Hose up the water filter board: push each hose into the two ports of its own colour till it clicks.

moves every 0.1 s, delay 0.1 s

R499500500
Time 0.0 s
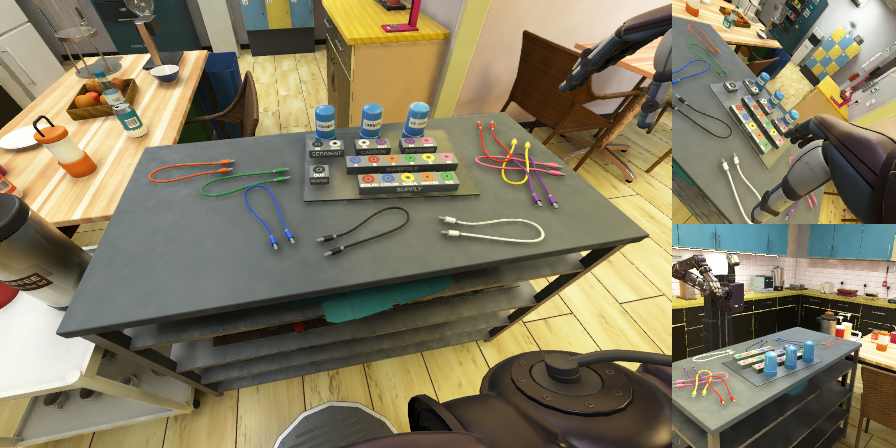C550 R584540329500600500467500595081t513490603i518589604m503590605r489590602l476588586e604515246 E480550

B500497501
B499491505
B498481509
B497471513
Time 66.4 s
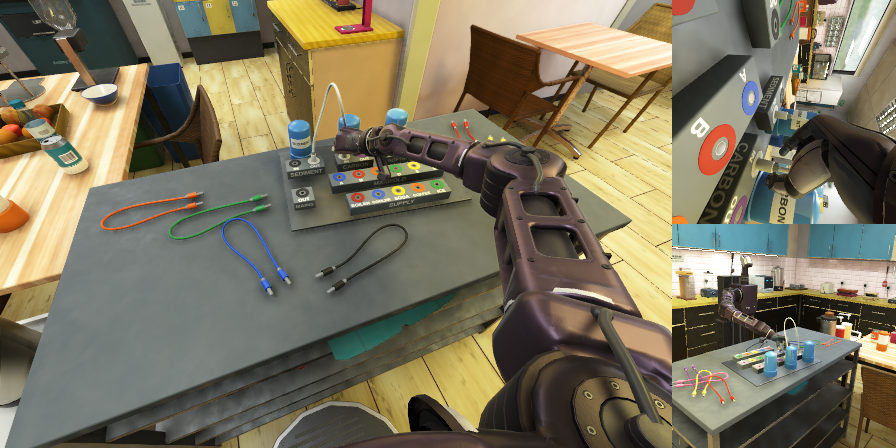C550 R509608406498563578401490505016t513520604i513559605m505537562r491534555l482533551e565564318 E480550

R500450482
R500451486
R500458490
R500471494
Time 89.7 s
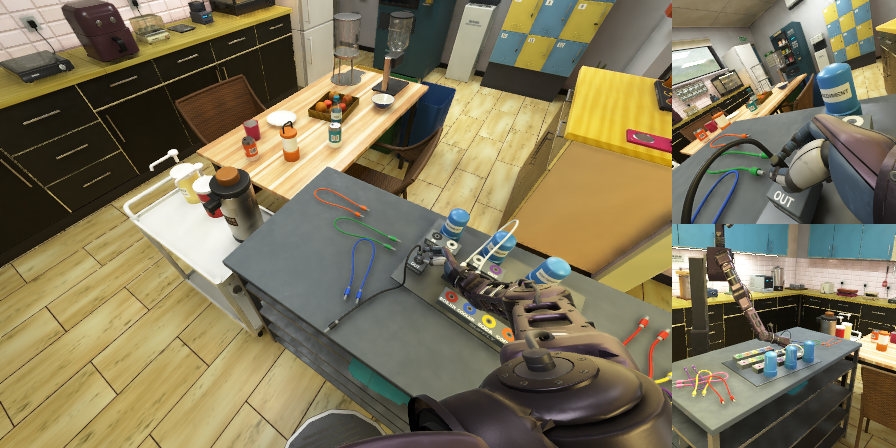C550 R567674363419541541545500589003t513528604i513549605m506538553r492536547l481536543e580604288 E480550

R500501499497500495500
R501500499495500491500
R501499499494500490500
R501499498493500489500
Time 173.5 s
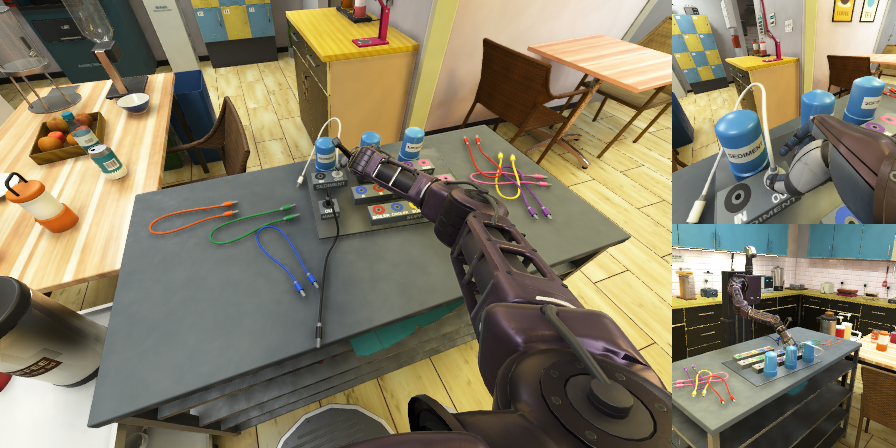C550 R508622410443572539556500583016t513520605i513559606m505537562r492533555l482533550e557581317 E480550

R512456491
R509455492
R505461494e515479500
R502472496e508485501
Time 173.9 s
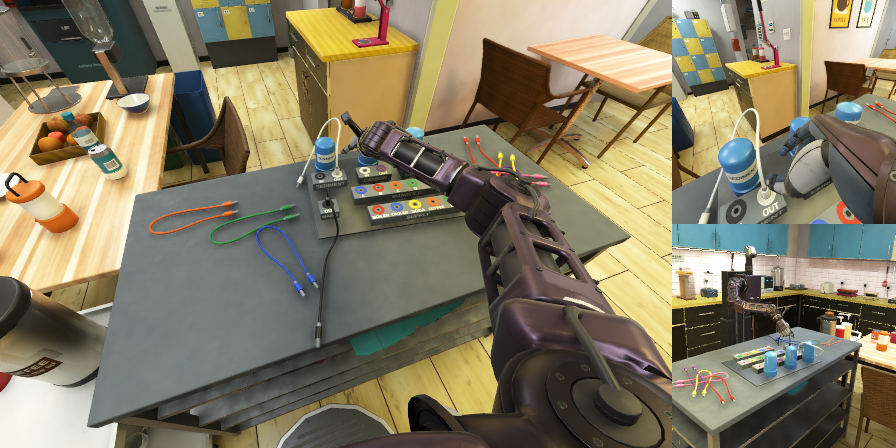C550 R512606407443572539556500583016t513520604i513559606m505537562r492533555l482533550e565575316 E480550

R501486498
R500495499
hold
hold
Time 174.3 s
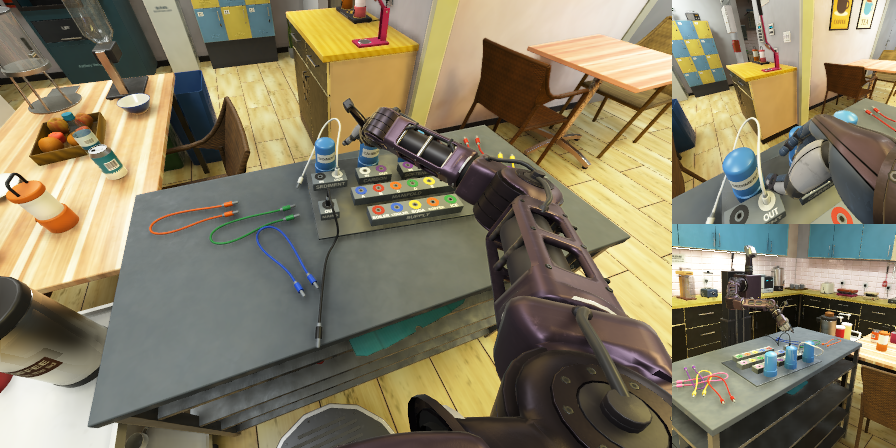C550 R512601407442572539556500583016t513520604i513559606m505537562r492534555l482533550e567572317 E480550

B500499502
B498497508
B496493517
B495488527
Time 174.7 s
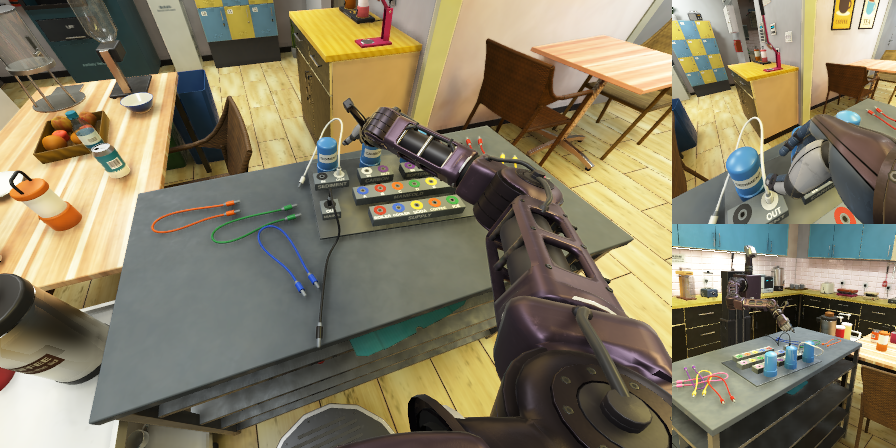C550 R513601407443572539556500583016t513520604i513559606m505537562r492533555l482533550e567572316 E480550

B493483537
B491479547
B490476555
B490473562
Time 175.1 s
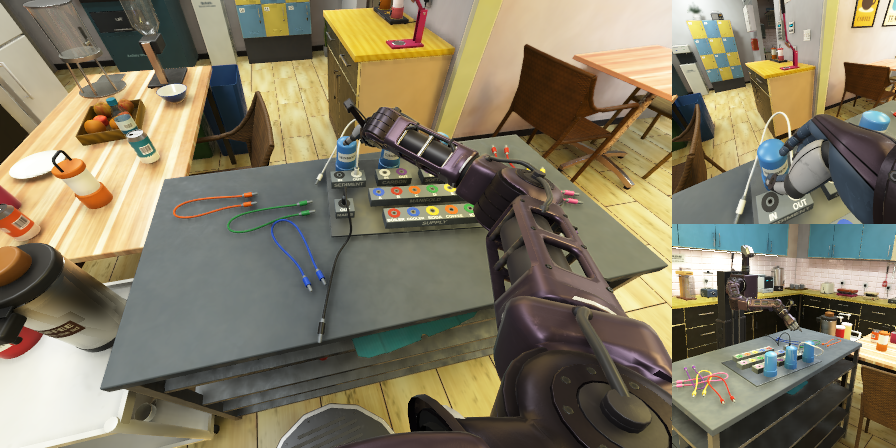C550 R513601407442572539556500583016t513520604i513559606m505537562r492534555l482533550e567572317 E480550

B489470567
B487468572
B487466576
B487465578
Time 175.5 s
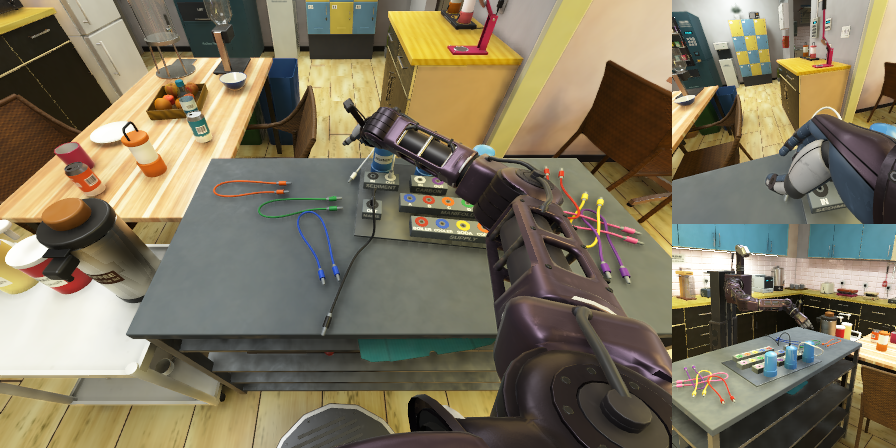C550 R513601407442572539556500583016t513520604i513559606m505537562r492534555l482533550e568572315 E480550

B487465579
B487466578
B487466578
B487468573
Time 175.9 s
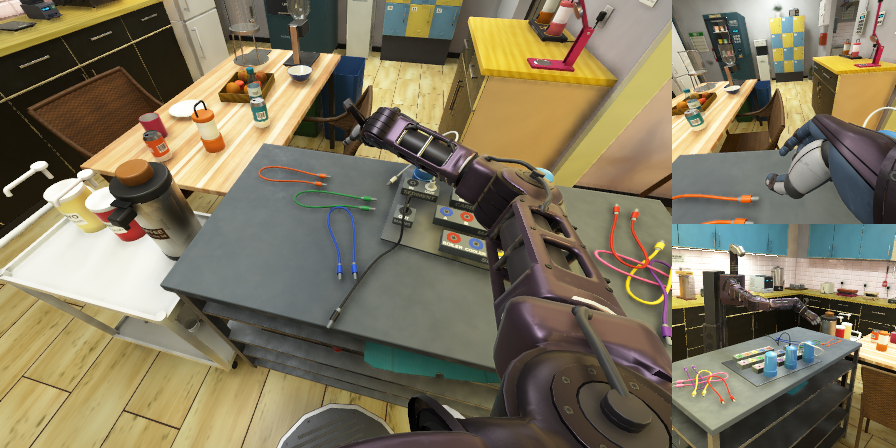C550 R512601407442572539556500583016t513520604i513559606m505537562r492533555l482533550e568572315 E480550

B488469569
B489471564
B490475556
B491479548
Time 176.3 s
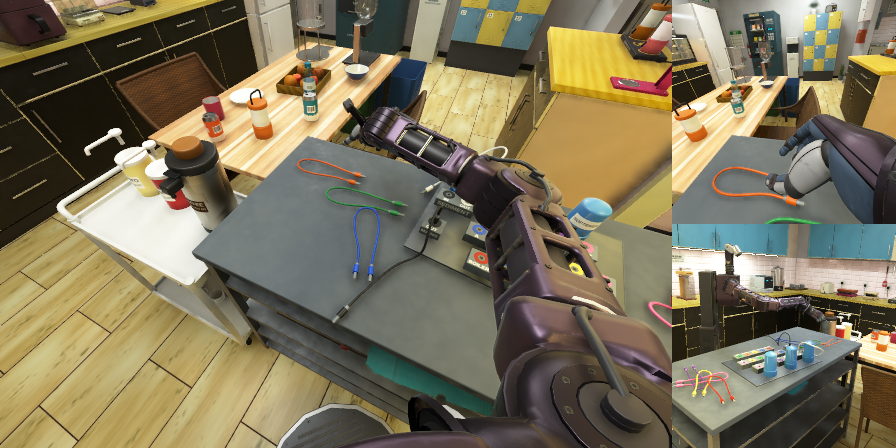C550 R512601407442572539556500583016t513520604i513559606m505537562r492533555l482533550e567572316 E480550

B493483541
B495487531
B496491520
R499500499 B498496510
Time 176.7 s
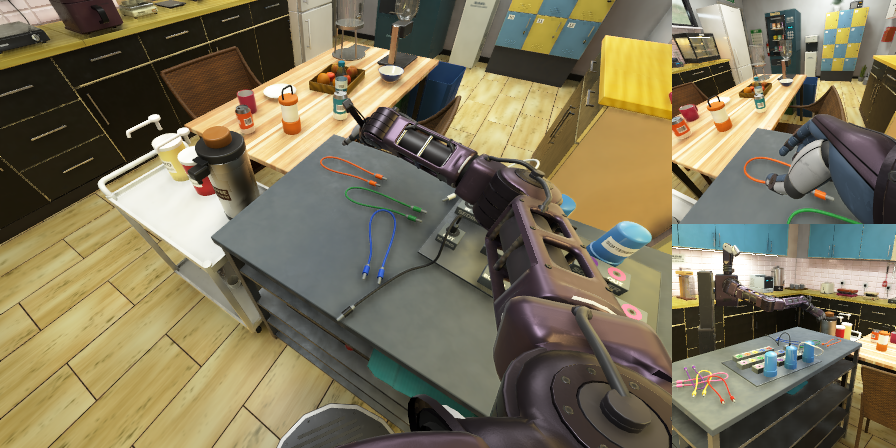C550 R512601407443572539556500583016t513520604i513559606m505537562r492533555l482533550e566572316 E480550

hold
hold
hold
hold
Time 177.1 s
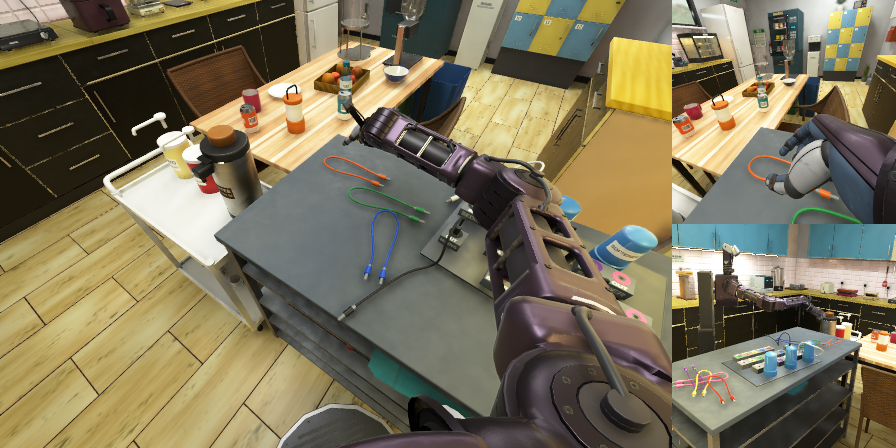C550 R512601407443572539556500583016t513520604i513559606m505537562r492533555l482533550e567572317 E480550

hold
R499501498
R499507498e500509500
R499516499e500517500
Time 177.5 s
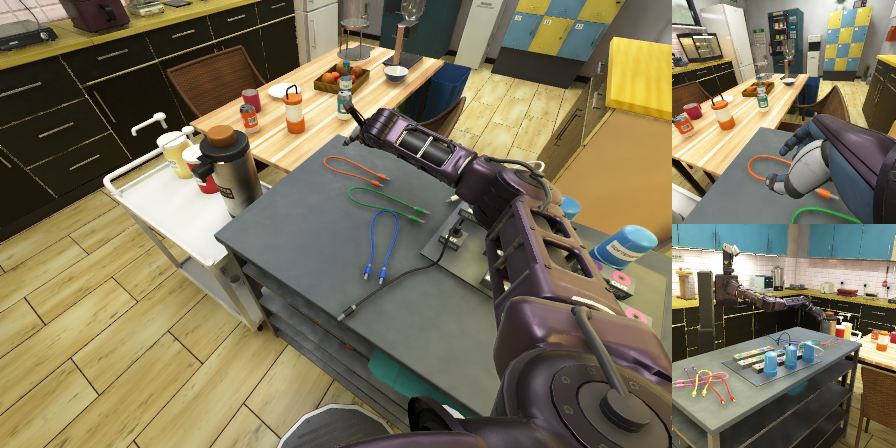C550 R512602407442572539556500583016t513520604i513559606m505537562r492533555l482533550e567572317 E480550

R499523499e500522500
R499525499e500523500
R499524499e500524500
R499522499e500524500
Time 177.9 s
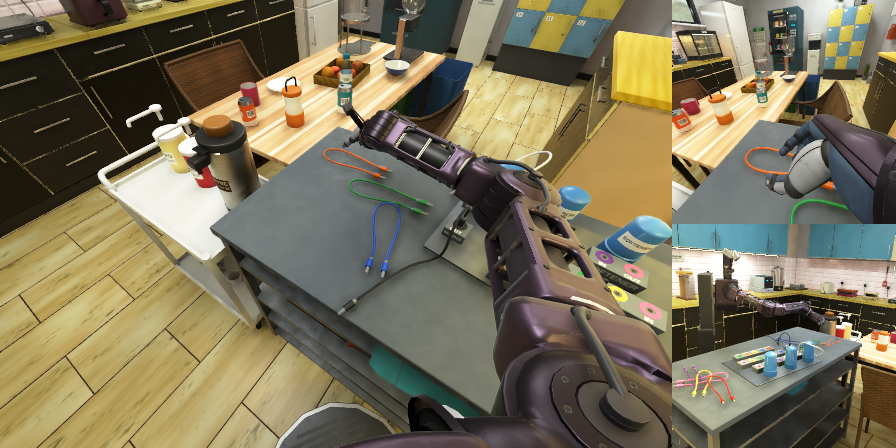C550 R512603407442572539556500583016t513520604i513559606m505537562r492533555l482533550e566571317 E480550

R500521498e501523500
R500522498e501523500
R500519499e501522500
R499512499e500517500
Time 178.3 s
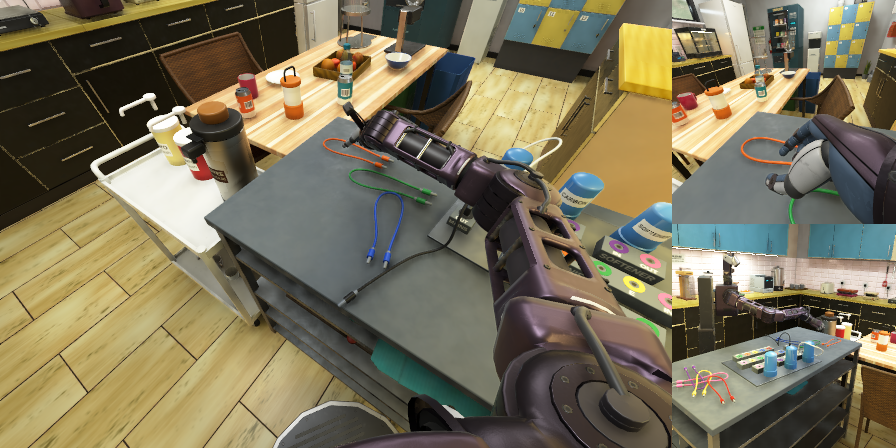C550 R512602407442572539556500583016t513520604i513559606m505537562r492534555l482533550e567571317 E480550

hold
hold
hold
hold
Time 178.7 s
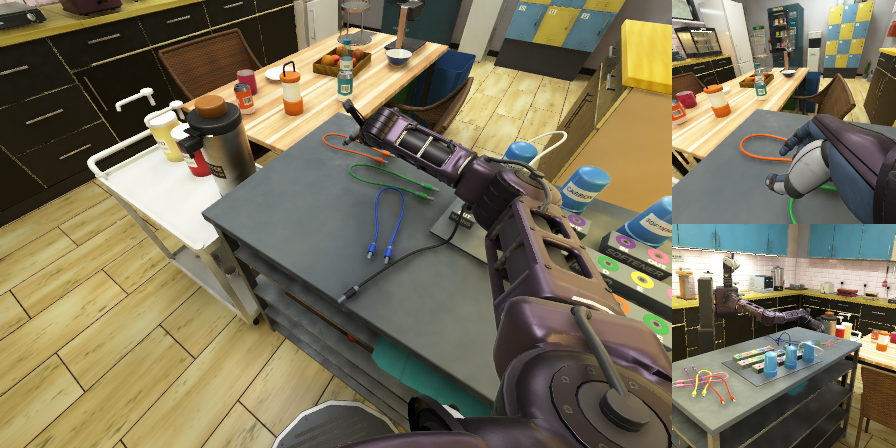C550 R512601407442572539556500583016t513520604i513559606m505537562r492533555l482533550e567572317 E480550

R508499498498497497500
R519498497497493494500
R532496495496490491500
R541496493494489489500
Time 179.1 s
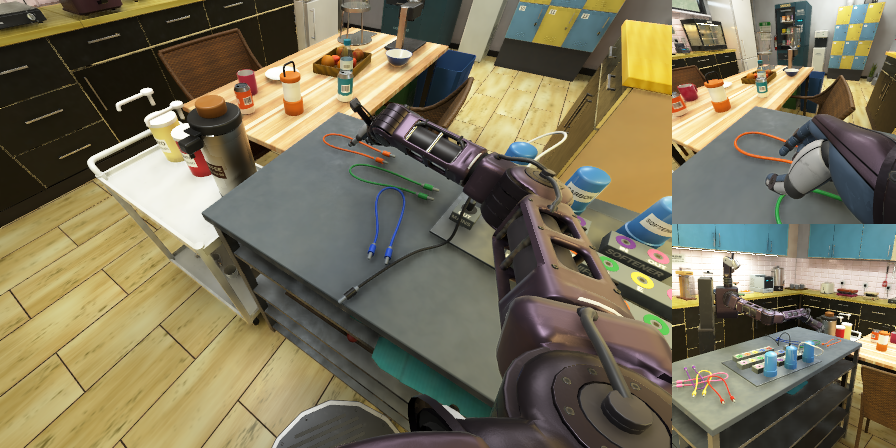C550 R518601406444576533550499587016t513520604i513559606m505537562r492533555l482533550e569571316 E480550

R547496492494489489500
R549496492495489490500
R551497491496489490500
R551498491497490490500
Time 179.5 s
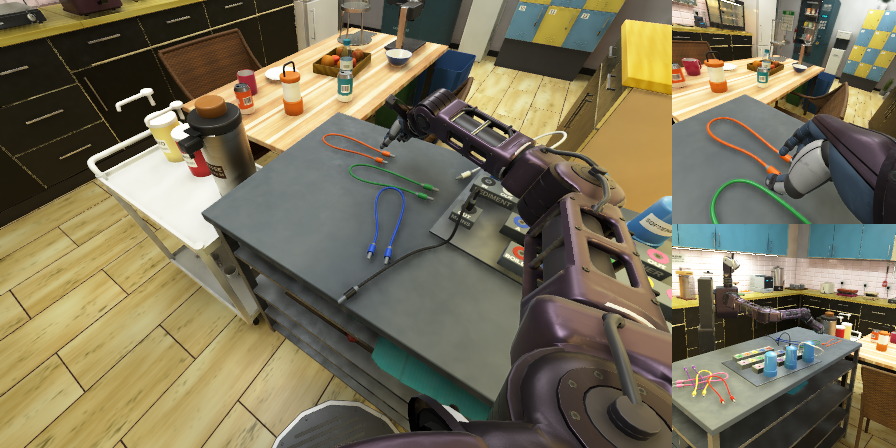C550 R538600402453586518536500593016t513520604i513559606m505537562r492533555l482533550e579566312 E480550

R550498491498491490500
R550499491498491490500
R549500491498490490500
R548500492498490490500
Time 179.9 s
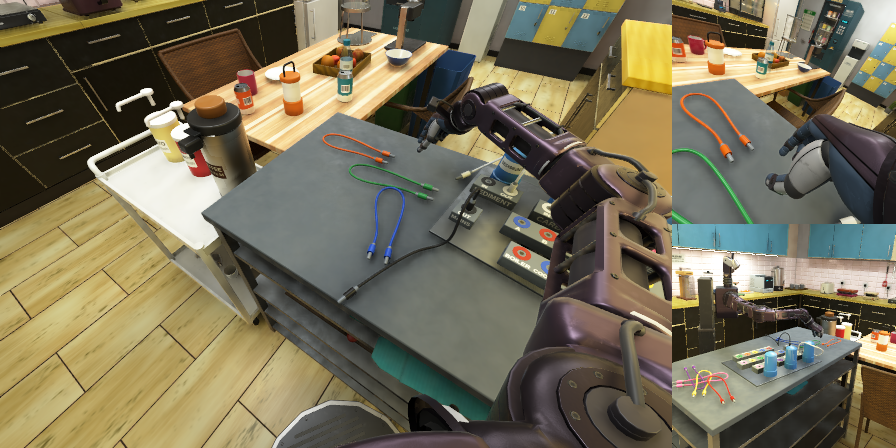C550 R563600398465593508521500598016t513520604i513559606m505537562r492533555l482533550e588562305 E480550

R547500492498489488500
R544501492499488487500
R538503493499488486500
R529504494500488486500
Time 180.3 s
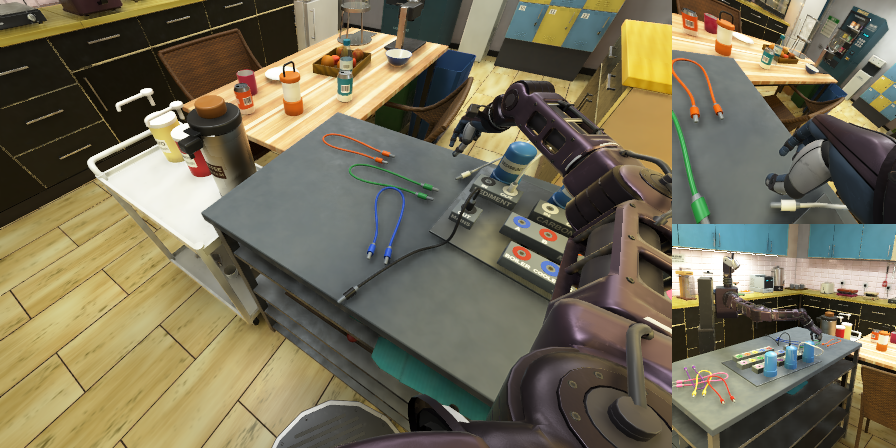C550 R580601395479598502506500600016t513520604i513559606m505537562r492533555l482533550e589561304 E480550

R520505495500487486500
R513506496501487486500
R508508497502487486500
R507510497502488487500e502500498
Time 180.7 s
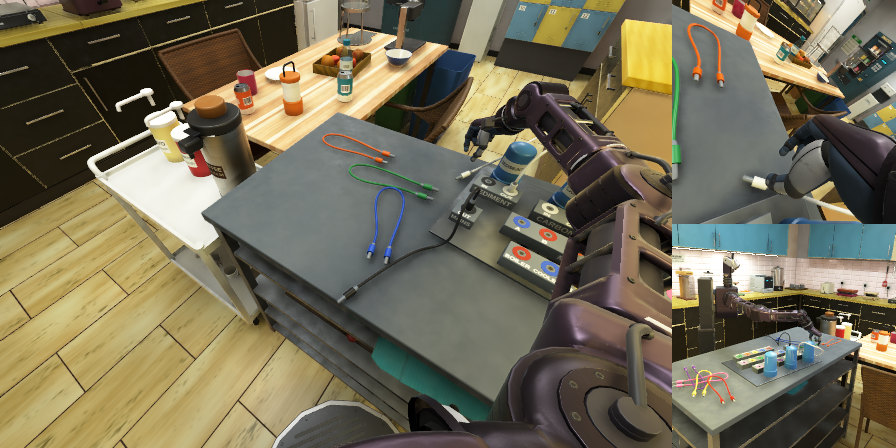C550 R589604393499600500488500599016t513520604i513559606m505537562r492533555l482533550e589561304 E480550

R506513497502490489500
R504515498502492491500
R502516498501495495500
R500512499
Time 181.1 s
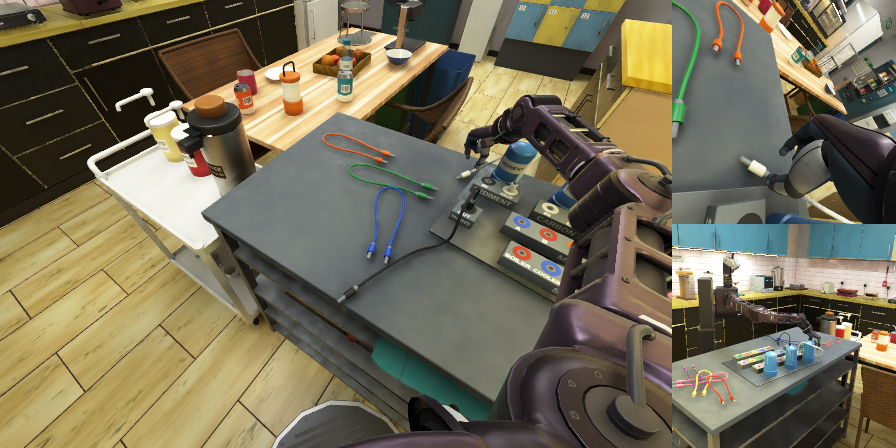C550 R592610393514599503474500597016t513520604i513559606m505537562r492533555l482533550e590562303 E480550

R500507499
hold
hold
hold
R498502499501500499500t500503500i500495499
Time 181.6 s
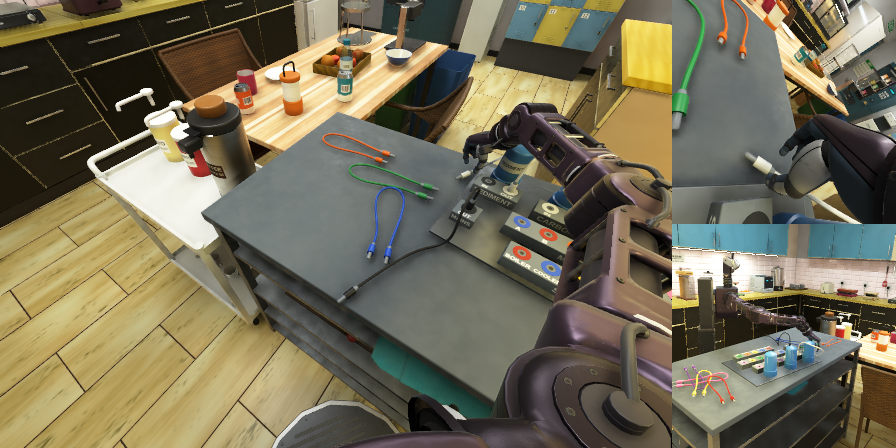C550 R593612393514599503473500596016t513520604i513559606m505537562r492533555l482533550e590563303 E480550

R498506499501500498500t500509498i501489497m500500498r500500499l501500499
R499510499501501497500t500504500i500495499m500500499r499500500l501500500
R499512499t500499501i500502501m500500501
R499511499501500498500t500496501m500500501r500500501
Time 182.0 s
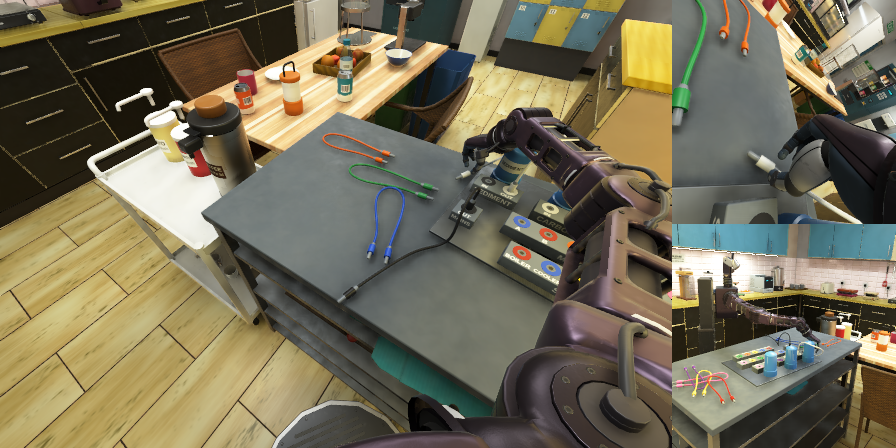C550 R593616393516599504474500597007t513525604i513552604m505537561r492533555l482533550e590565303 E480550

R499509499m500500501
R499504499500500500500
hold
hold
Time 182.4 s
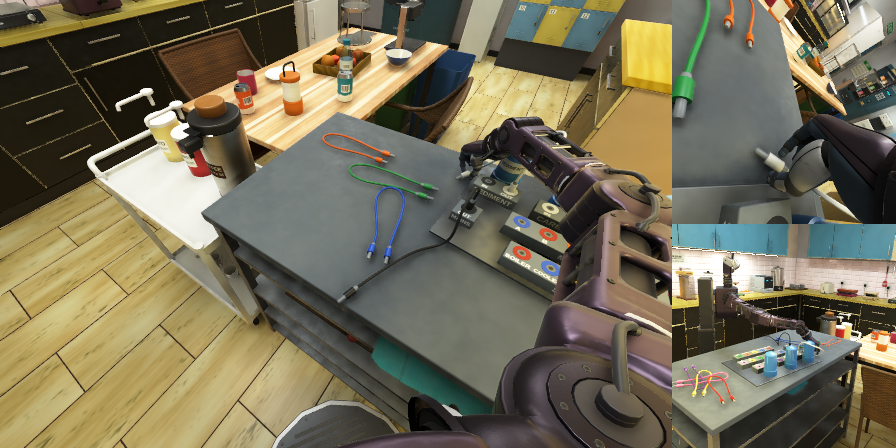C550 R593619393517598505474500597011t513523604i513557606m505536562r492533556l482533550e589566303 E480550

Rt500498500
R499500499t499504501i500494500
hold
Ri500493499
Rt500506500i500493500
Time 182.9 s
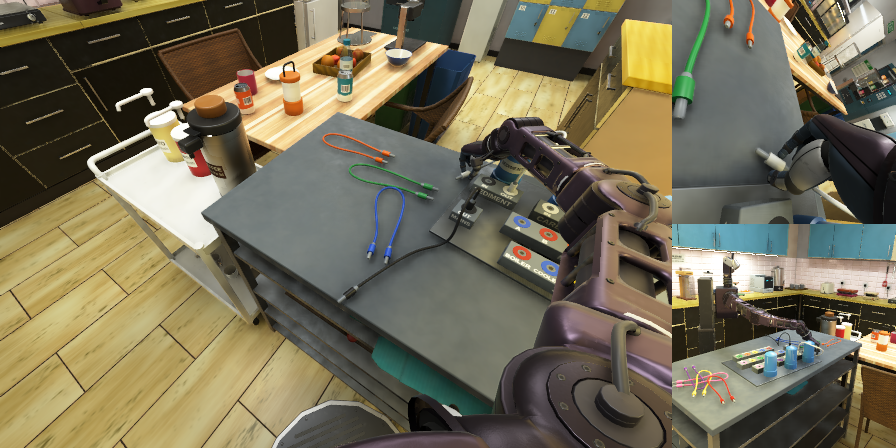C550 R593619393517598505474500597006t512525605i513552606m505536562r492533556l482533550e589566303 E480550

Rt501507499i501494500
Rt501507498i501496498
Rt501513495i502488494m500500498r500500498l500500498
Rt502519492i503481491m500500497
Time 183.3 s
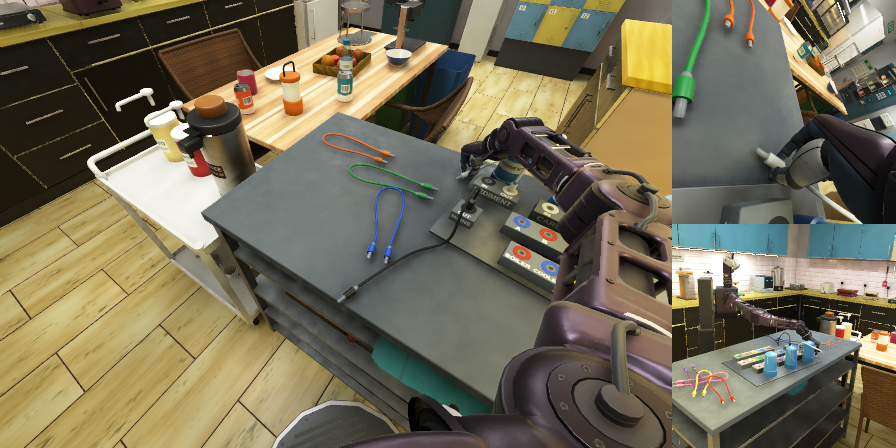C550 R593619393517598505474500597003t512528605i513550606m505537562r492533556l482533550e589566303 E480550

R499498499t502520492r500500497
R499495499m500500497l501500498
R499491498m500500497r500500498
R499486498i503481492r500500498l501500498
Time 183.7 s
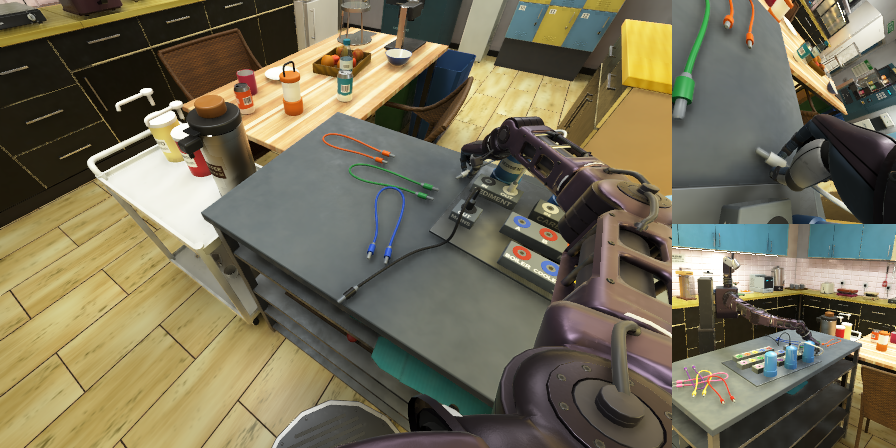C550 R593619393517598505474500597002t512529604i513550605m505537559r492533553l482533548e589566303 E480550

R499483499m500500497r500500498l500500498
R499487499
Rt505518493i496482491m500500498r500500498l500500498
Rt509517493m500500498r500500498
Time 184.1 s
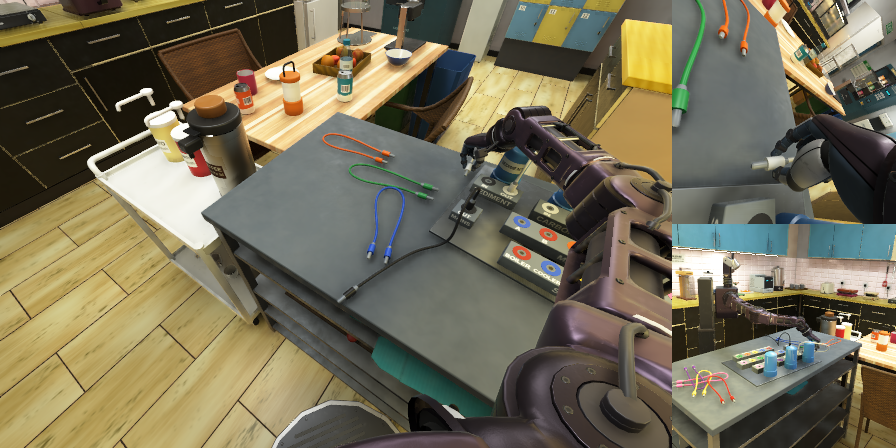C550 R592613393517598505474500597000t509531603i522547605m505537556r492533551l483533546e590564303 E480550

hold
Rt512517494m500501498r499501498l500501499
hold
Rt507519493i501482492
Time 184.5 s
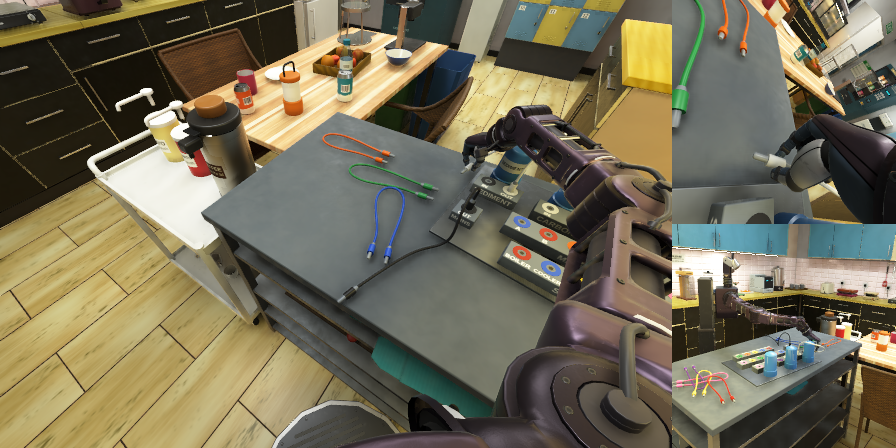C550 R593613393517598505474500597002t514528604i516549605m505537553r492534548l482534544e590564302 E480550

R498500499
Rt501520492i502483493r500501499l500501499
hold
hold
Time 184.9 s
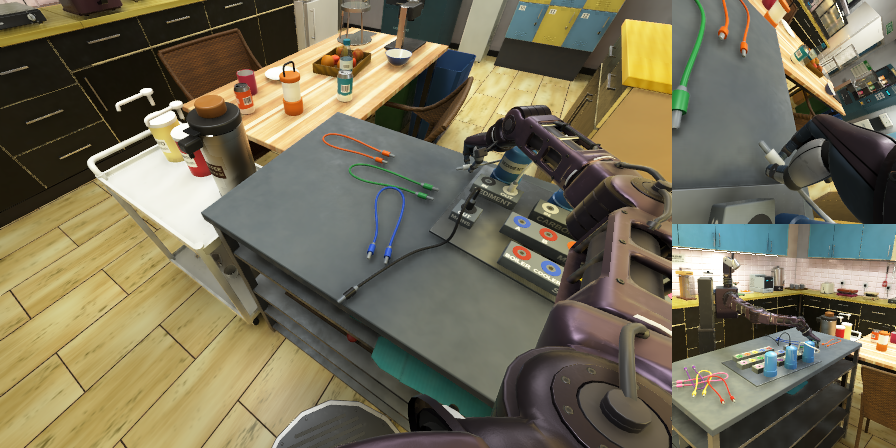C550 R592613393517598505474500597002t517528604i513549605m505538553r492534547l482535543e590564302 E480550

hold
Rt499519493r500501500
hold
hold
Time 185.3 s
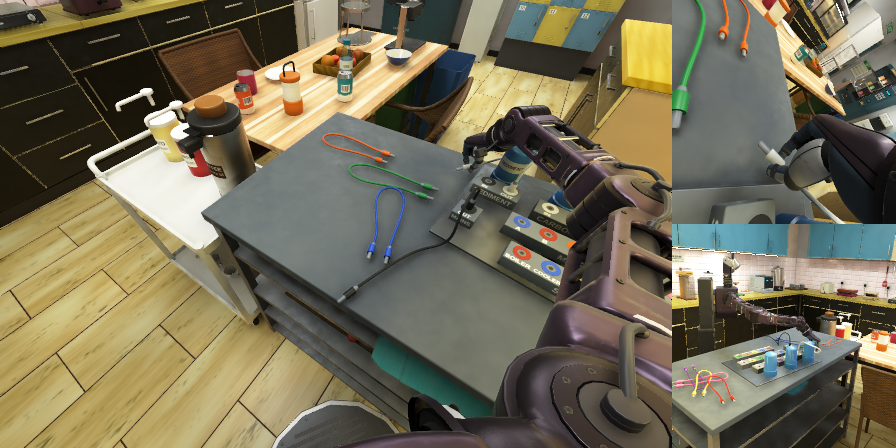C550 R592613393517598505474500597002t516529604i514549605m505538553r492535547l482535543e590564302 E480550

hold
hold
hold
Rt502520492i503480490r500501500
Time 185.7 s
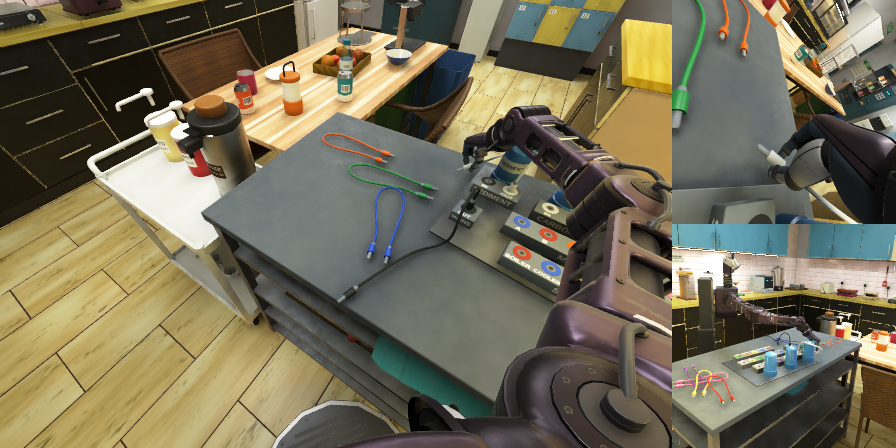C550 R592613393517598505474500597002t514529604i514549605m505538553r492535547l482535543e590564302 E480550

Rt502521492i503479490
hold
R499497499t502521491
R499487498501499498500
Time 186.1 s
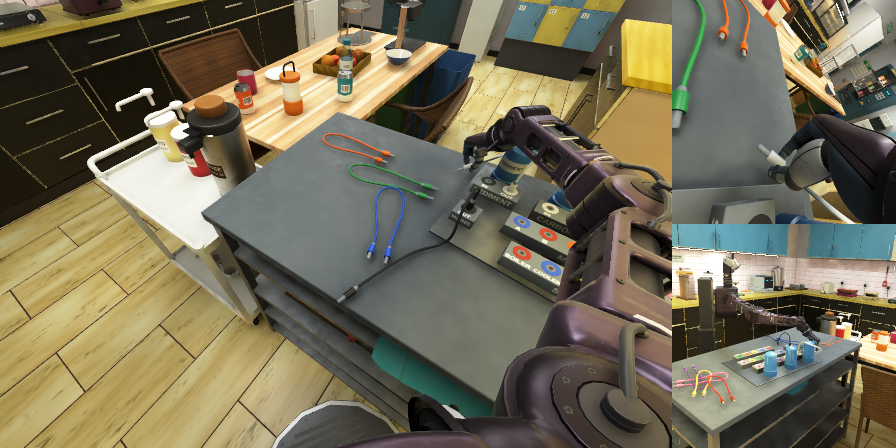C550 R592613393517598505474500597002t514529605i513549605m505538553r492536547l482535543e590564302 E480550

R499475497501497496500
R500461495502493493500
R499452493503490491500
R501447491504490490500
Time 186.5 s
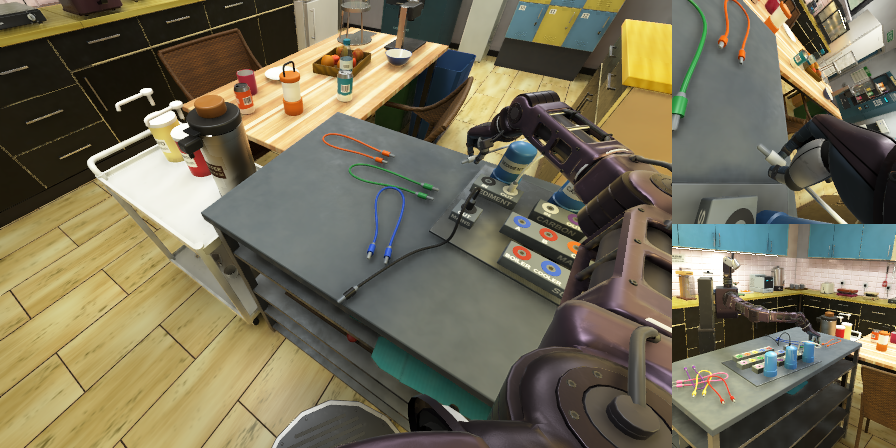C550 R592604392522597507469500595002t514529604i514549605m505538553r492536547l482535543e592561301 E480550

R501446489504491491500
R502446486504492492500t501521492i504479490
R502449482503492493500
R504456472504492493500
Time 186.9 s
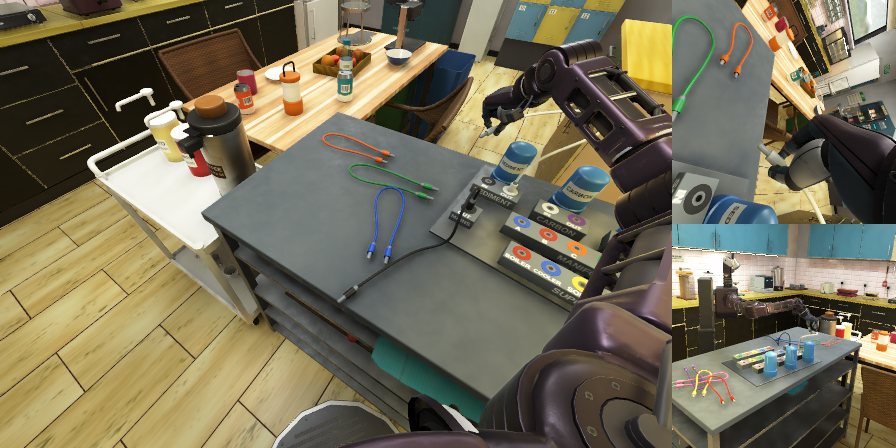C550 R594581388534593517456500590002t514529604i513549605m505538553r492536547l482535543e597554296 E480550

R504466461504492492500
R506481451504492492500
R505495446504492493500
R502508445505492494500e525499441
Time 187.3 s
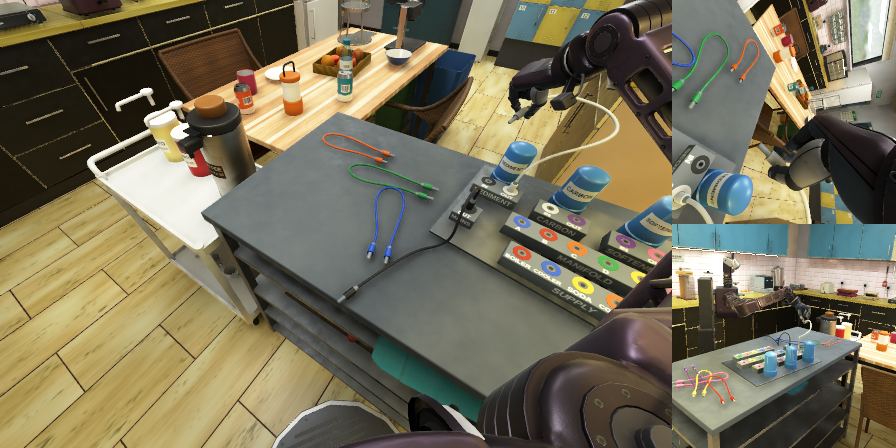C550 R596567374542587527446500584002t514529605i513549605m505538553r492536547l482535543e606551283 E480550

R497517447505492494500t500522491e520501438
R489527454506491493500e513502444
R483536462506490492500
R482545471506489492500
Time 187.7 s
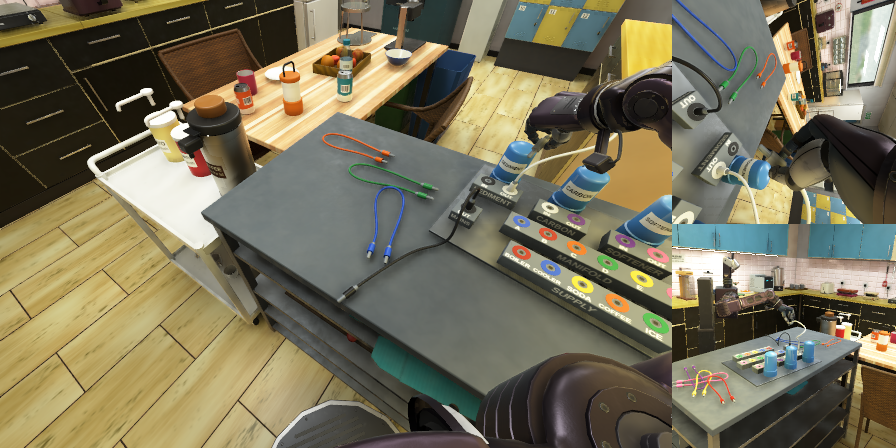C550 R594574351547578541435500576002t512529604i513549605m505538553r492536547l482535543e614551254 E480550

R485551479507489493500
R490553486507490494500e501509482
R494553491507490494500
R495546496505493496500
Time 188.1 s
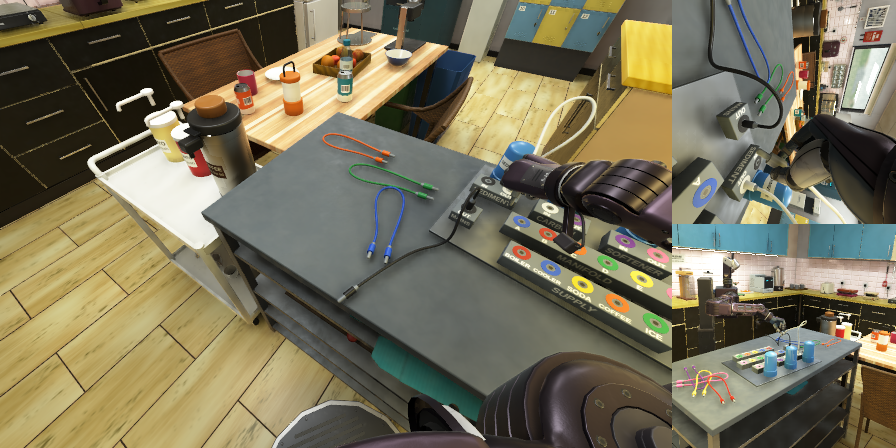C550 R589592344548569554426500567002t511529604i513549605m505538553r492536547l482535543e614552246 E480550

R496537497502496498500
R498526499t505521491
R499517500
R499508500
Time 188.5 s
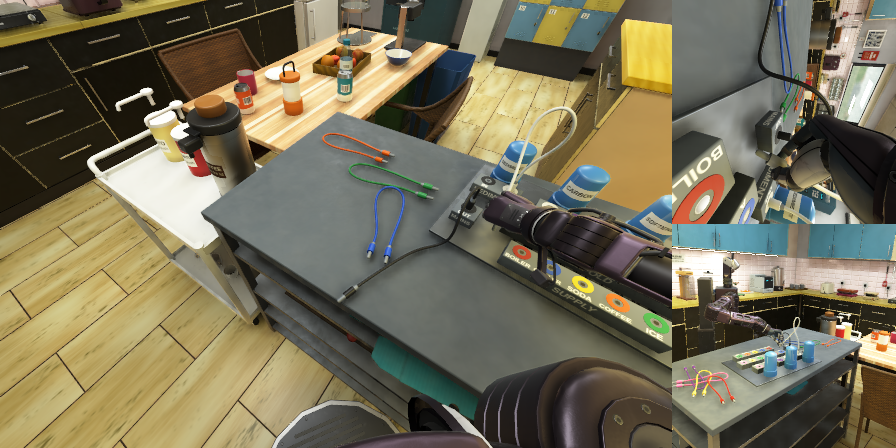C550 R588608342547564561421500561002t511529604i513549605m505538553r492536547l482535543e614559245 E480550

hold
hold
hold
hold
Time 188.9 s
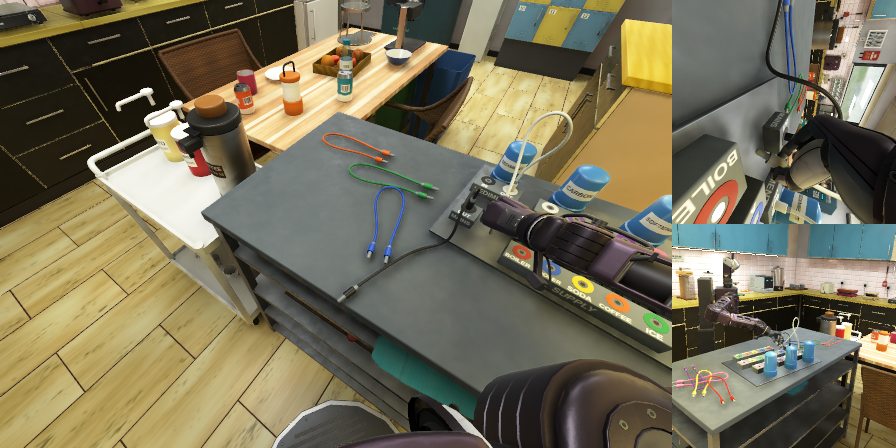C550 R588610342547565560421500561002t511529604i513549605m505538553r492536547l482535543e614559246 E480550

R499500501
hold
R499500501
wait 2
R499502500
R499505500
